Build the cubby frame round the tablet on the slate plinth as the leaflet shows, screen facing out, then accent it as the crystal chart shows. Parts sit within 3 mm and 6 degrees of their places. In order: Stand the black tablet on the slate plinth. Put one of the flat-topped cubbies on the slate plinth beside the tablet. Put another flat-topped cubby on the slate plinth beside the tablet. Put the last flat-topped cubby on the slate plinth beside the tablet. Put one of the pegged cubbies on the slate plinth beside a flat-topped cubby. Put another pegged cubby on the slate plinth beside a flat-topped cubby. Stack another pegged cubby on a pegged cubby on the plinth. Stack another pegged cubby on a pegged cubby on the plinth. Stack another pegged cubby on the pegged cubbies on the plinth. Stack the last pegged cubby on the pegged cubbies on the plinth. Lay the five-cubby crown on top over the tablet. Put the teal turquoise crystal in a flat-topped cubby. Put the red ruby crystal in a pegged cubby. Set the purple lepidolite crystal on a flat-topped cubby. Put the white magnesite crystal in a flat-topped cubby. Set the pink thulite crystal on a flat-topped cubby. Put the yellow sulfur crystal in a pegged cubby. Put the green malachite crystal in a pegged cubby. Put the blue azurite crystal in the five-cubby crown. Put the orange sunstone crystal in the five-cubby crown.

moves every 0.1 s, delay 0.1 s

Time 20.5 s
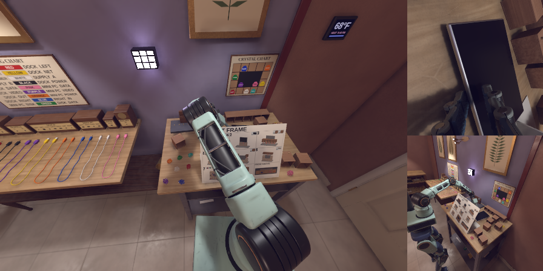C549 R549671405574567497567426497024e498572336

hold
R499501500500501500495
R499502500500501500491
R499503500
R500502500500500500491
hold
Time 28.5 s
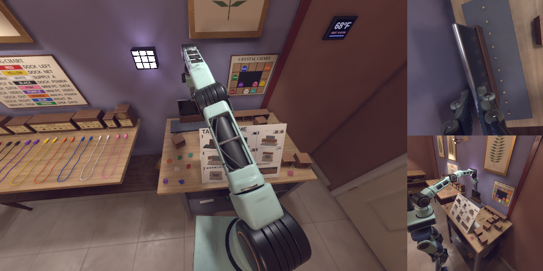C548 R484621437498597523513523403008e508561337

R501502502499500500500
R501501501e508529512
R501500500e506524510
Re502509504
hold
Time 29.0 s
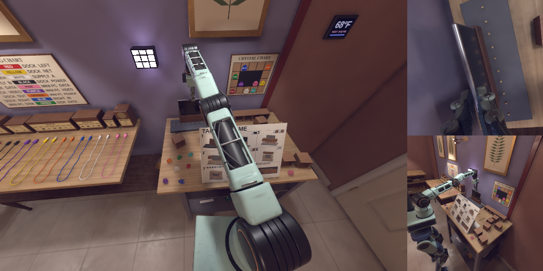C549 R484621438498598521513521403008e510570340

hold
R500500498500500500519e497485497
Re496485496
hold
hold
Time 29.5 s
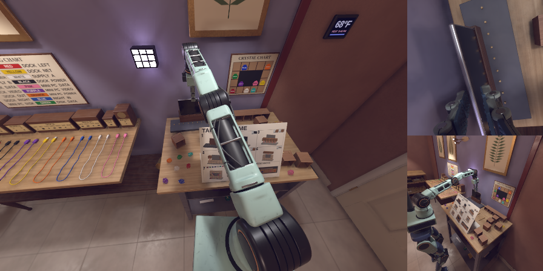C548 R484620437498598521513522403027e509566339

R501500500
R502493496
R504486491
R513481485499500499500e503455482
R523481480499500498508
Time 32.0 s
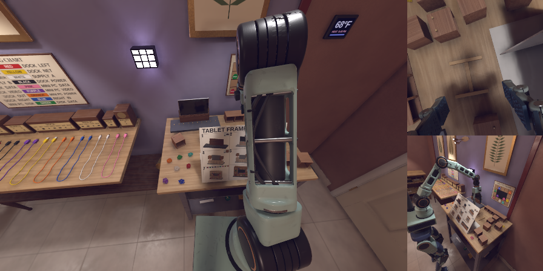C549 R558622392524597503508501400081e526519311

R499501501
hold
hold
hold
R513498499500506500500
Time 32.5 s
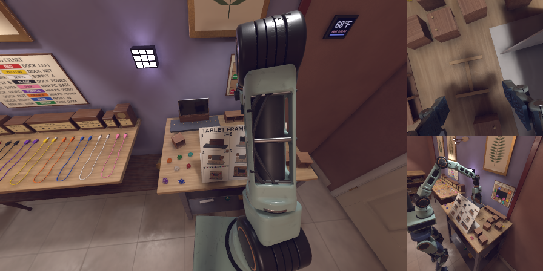C548 R558622392524597503508501400081e526519311

R527497498500513501500
R538499498500521502500
R543503498500526502500
R544508498500529502500
R544512497501532502500
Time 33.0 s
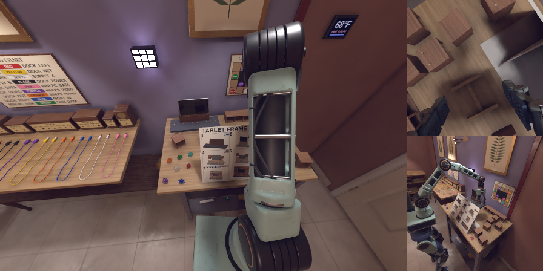C549 R578623391520598494469500405081e533525319

R544517497501533502500
R542520498502532502500
R541523498502532502500
R539526498502532502500
R536530499502532501500
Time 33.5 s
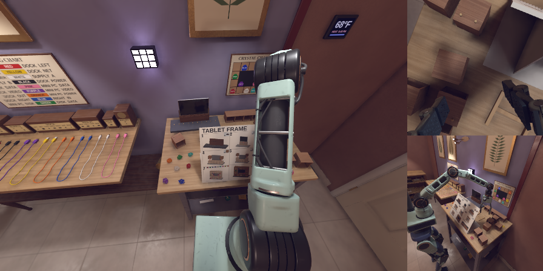C548 R600634390510599486419500442081e547539330

R532532499502530501500
R528532499502525501500
R524530499502519500500
R517524499502512499500
R509516500501506499500
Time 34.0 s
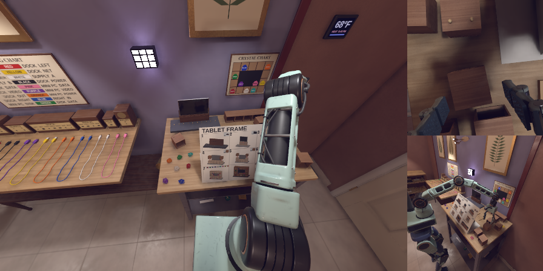C549 R614650389502599486402500480081e558554335

R504507500
hold
hold
hold
R500507500
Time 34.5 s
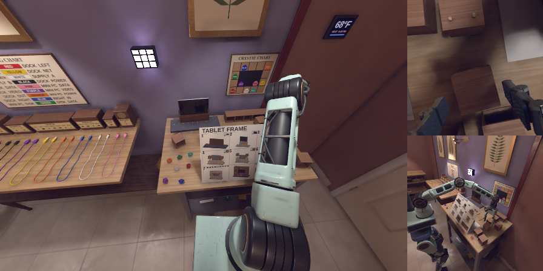C548 R616652389503599487402500482081e559555336

R500513499
R500517498
R500517498
R500516498
R500513498
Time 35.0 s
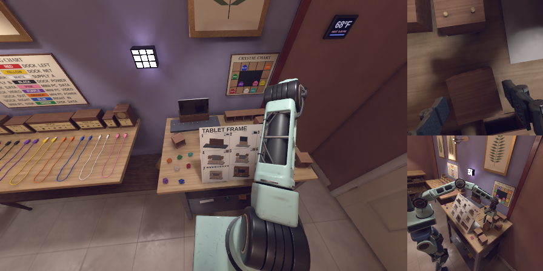C548 R615660389503599487402500482081e560557337

R500508499
R500503500
hold
R500500500500500500476
R500501500
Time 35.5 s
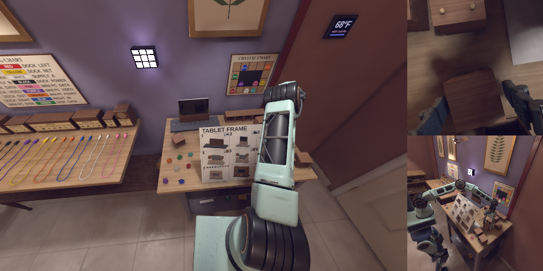C549 R615663388503599487402500482081e560559337

hold
hold
hold
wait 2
R500500500500500500490
hold
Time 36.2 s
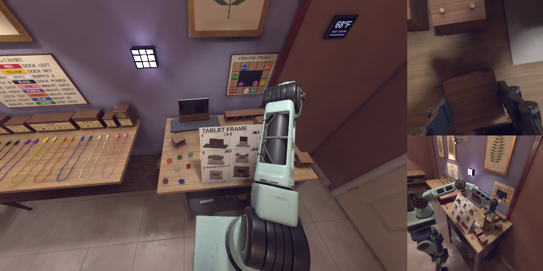C548 R615663388503599487402500482065e560559337

hold
hold
hold
R497491499
R493481497
R484471496
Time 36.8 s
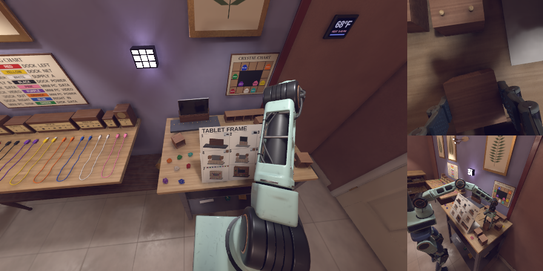C549 R614659388503599487402501482065e558556336

R474469496
R463470500
R454474503499498501500
R452480507499493501500
R456485510499487500500
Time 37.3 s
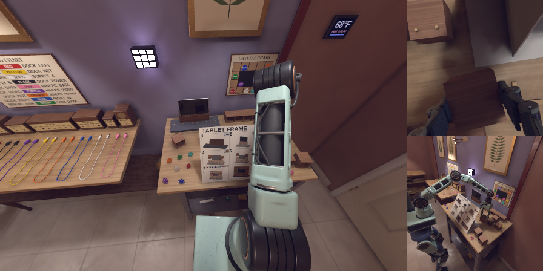C548 R594644388503599487403500477065e544542332

R462490512500480500500
R467493512500474500500
R471495511500470500500
R471496511500468501500
R472497511500467500500
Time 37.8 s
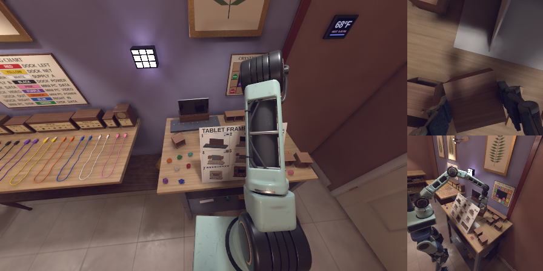C549 R576640395509599490425500433065e534536328

R473497512500468500500
R473498512500468500500
R473498511500467500500
R473498512500467500500
R473499512500467500500
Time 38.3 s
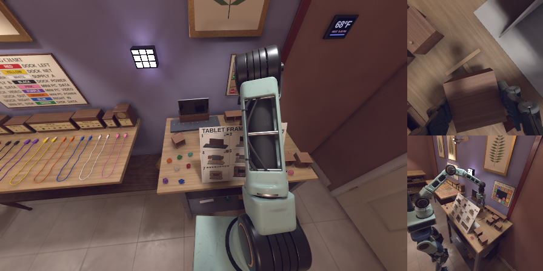C548 R561639401514599497479500402065e530533326

R473500512500467500500
R473500512500467500500
R473500512501467500500
R473500512501468500500
R473501512500468500500
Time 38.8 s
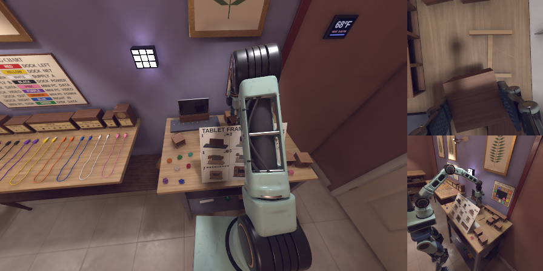C548 R546639407513599506540501408065e528532324

R473501513500467500500
R473502512500467500500
R473502512500467500500
R472503512500467500500
R472503512500467500500
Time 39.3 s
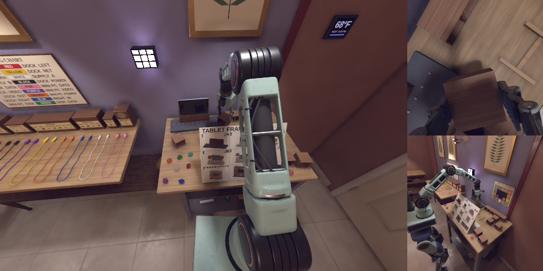C549 R531640414507599512587500450065e529534326

R470504512500467500500
R467505513500468500500
R461507515501471501500
R455509516501476501500
R450513516500483500500
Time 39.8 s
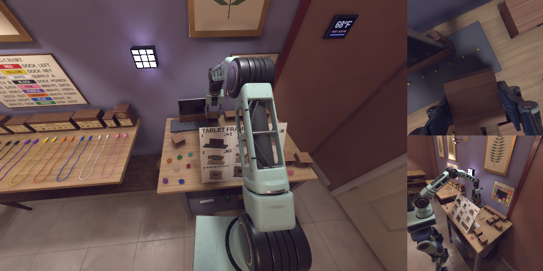C548 R513643421500599514600500500065e528539330

R447516516500490500500
R451517512501495500500
R458516509
R470512505
R481509503
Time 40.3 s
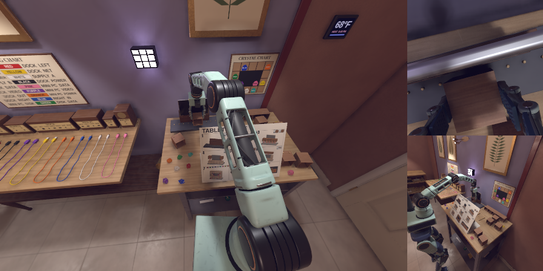C549 R487652428498599514599500514065e515558337

R491504501
hold
hold
R500500500
R500501500
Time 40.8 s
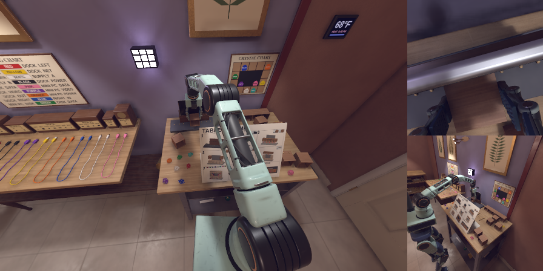C548 R485653428498599515599500513065e513559338

R502503500499500500500
R503506501
R502506501
R501505500500499500500
R500505500
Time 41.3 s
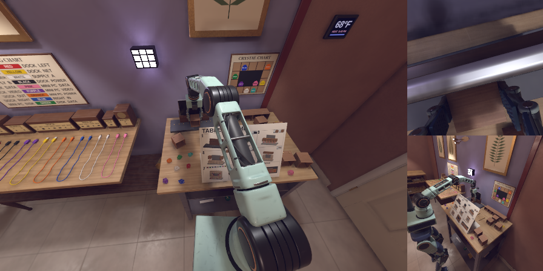C549 R485656428498599514599500514065e514561339

R500506500
R500506500
R500506499
R500503499
hold
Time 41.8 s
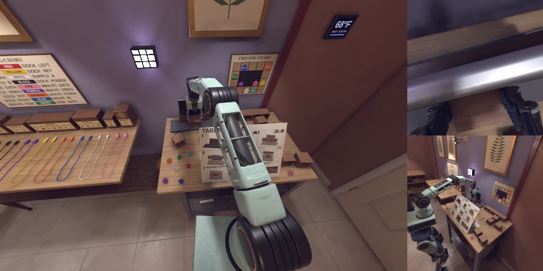C549 R485658428498599514599500514065e514562339

hold
R500501499499500500510
hold
hold
hold
R500495500
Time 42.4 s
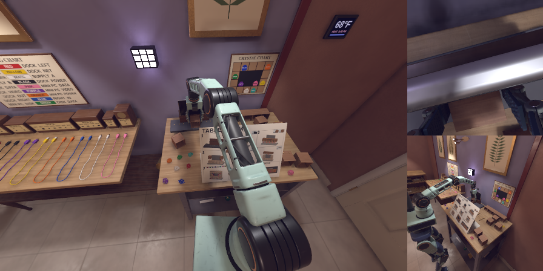C548 R485658428498599513599500514075e514563339

R500488499
R504480497
R510477495
R521477493
R533480491
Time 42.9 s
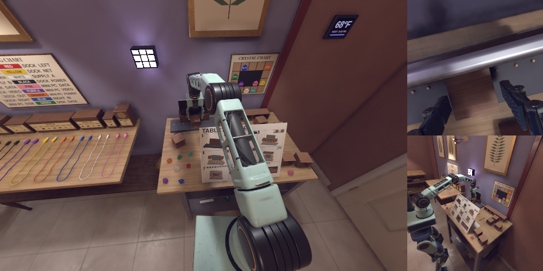C549 R488650426498599514599500514075e517553336

R544484490
R552487488500500500500
R557489487
R557489487500501500500
R557488486501501500495
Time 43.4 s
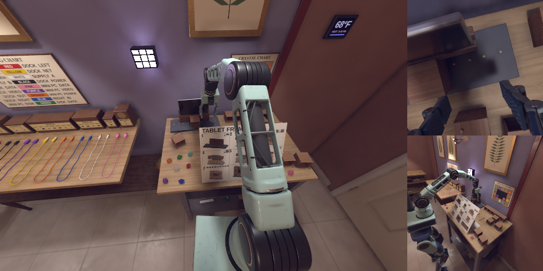C548 R514642420497599514599501514075e532538329

R556488485501501500500
R556487484502502500489
R555488484502502500500
R556488483502502499494
R555489482502502500500
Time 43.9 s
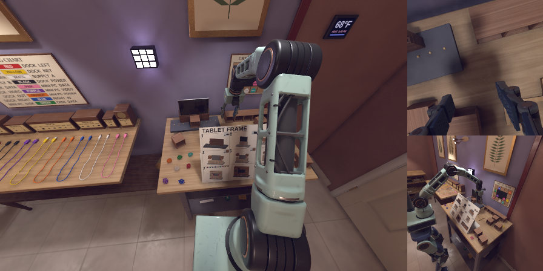C548 R545635412497598518599501511062e547527319

R555489481502502500493
R555490480502502500500
R554490480502502500492
R554491479502502500500
R553492477502502499493
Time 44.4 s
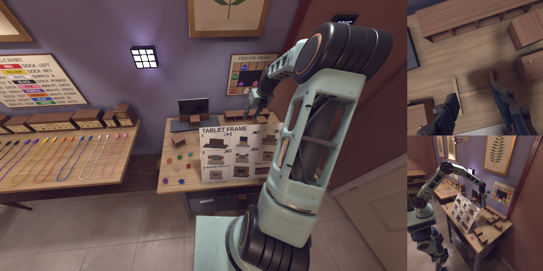C549 R572630402498597523600501508046e557521310

R554493475502503499500
R553495475502503500493
R552497474502502500500
R551499472502502500492
R551500469503502500500
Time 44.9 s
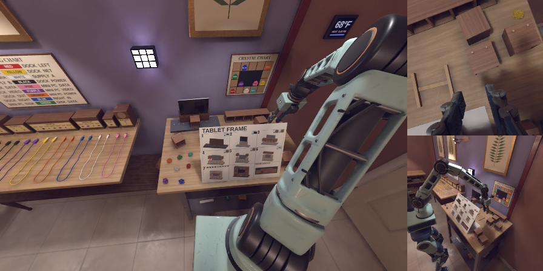C549 R604626388499596527600500503031e570518298

R550503467503502499494
R547506466e522502481
R543511464501501500500
R543515462
R538518460
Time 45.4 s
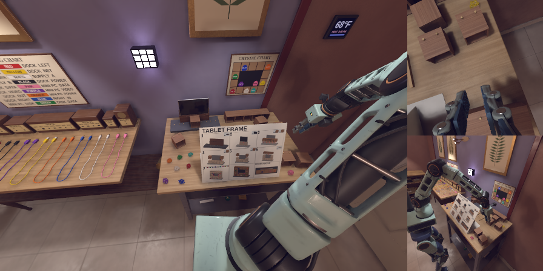C549 R630630369499595531600500501021e582520288

R534522459
R529527458
R524533457
R518533460
R513531464
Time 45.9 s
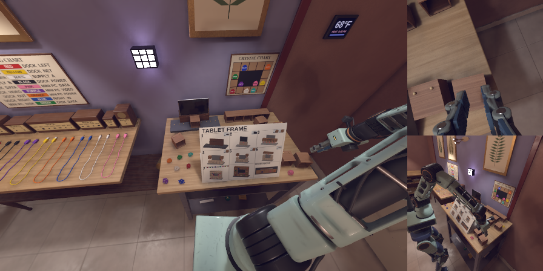C548 R646644346499595531600500501021e594525278

R508526471
R505519480
R503510489
R501504496
hold
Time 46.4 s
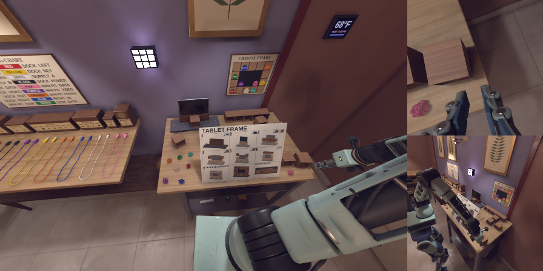C548 R650655335499595532600500501021e599528274

hold
hold
R499507504500501500500
R498516509
R498523513500501500500
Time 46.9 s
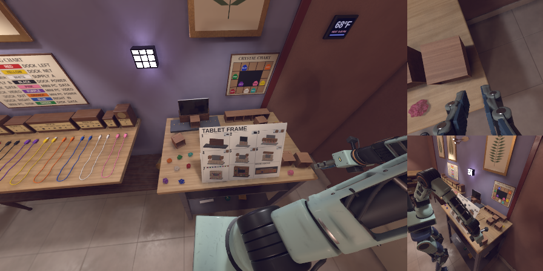C548 R650656335500595531600500500021e599529275

R498525514
R498523512500501499500
R498519509
R499512505500501500500
R500506503
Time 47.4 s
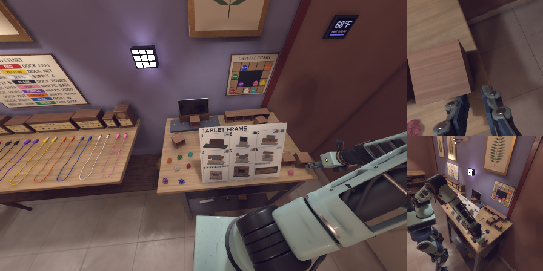C549 R649668342501595531600500499021e604536281

R500502501
hold
hold
R500500500500500500479
hold
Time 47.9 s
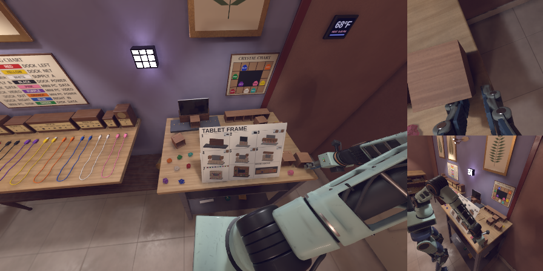C548 R648670342501595531600500498021e604538281

hold
hold
hold
hold
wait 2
R500489502
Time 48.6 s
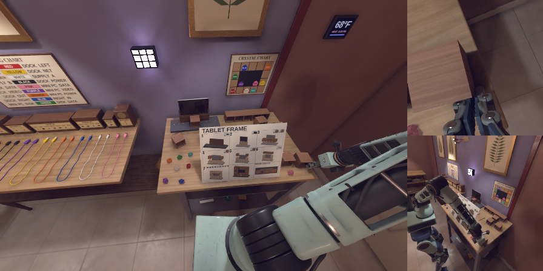C549 R648670342501595531600500498002e604538282

R500477506
R498464512
R496457517
R492451524
R487451528
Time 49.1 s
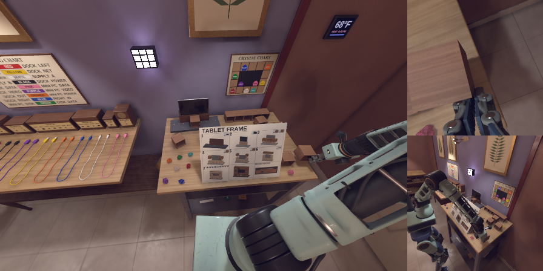C548 R647653348501595531600500498002e595528283

R481453532
R475457534
R467464534500499500500
R462470534500498500500
R456477534
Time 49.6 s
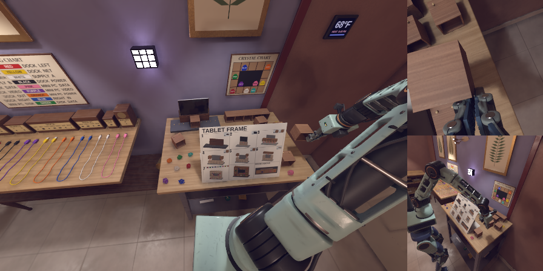C549 R634630366501595531600499499002e580519289

R452483534501498501500
R449490532501497501500
R448495530500497500500
R446500529500497500500
R446504528
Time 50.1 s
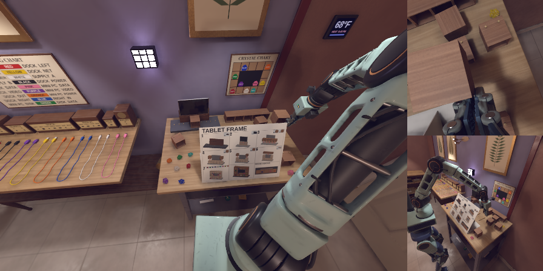C548 R606623383500595531600499503002e568515295

R446507526500498501500
R445510525500497501500
R445514524501497500500
R444516524501497500500
R445518522
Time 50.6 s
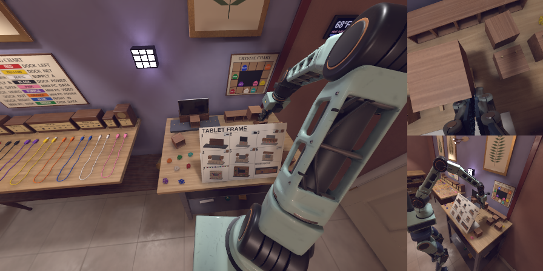C549 R577629397498595531600499508002e558517304

R446520522500498501500
R447522521500497500500
R447523520500497500500
R447525519501498500500
R448525519501499500500
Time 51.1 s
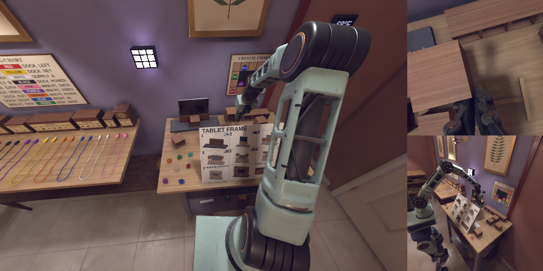C549 R547641409497595530599500512002e546524317

R448527518
R450528517501499500500
R454528515
R460525513
R470518510
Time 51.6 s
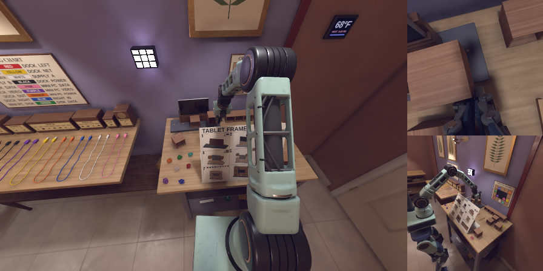C549 R520656418496595531599499514002e530536328

R481511507
R491505503
hold
hold
hold
